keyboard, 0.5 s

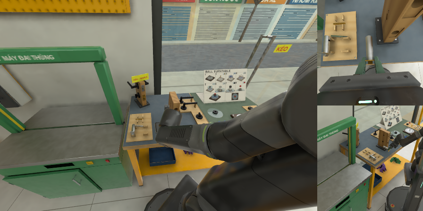R 32 494 398, -7 88 48, 99 1 13, 24. Base. Head 47 38. Camera 589, 0 61 79, 100 0 0

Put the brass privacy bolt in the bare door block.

> d75 r7 s7 i1 x24
